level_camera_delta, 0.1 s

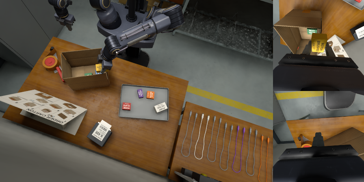R -406 915 764, 0 100 0, 95 0 -30, 0. L -154 850 438, -37 93 -6, 17 0 -99, 44. Base. Camera 1937, 6 94 33, 100 -6 0

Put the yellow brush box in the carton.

R500500500 L441499512500500500497
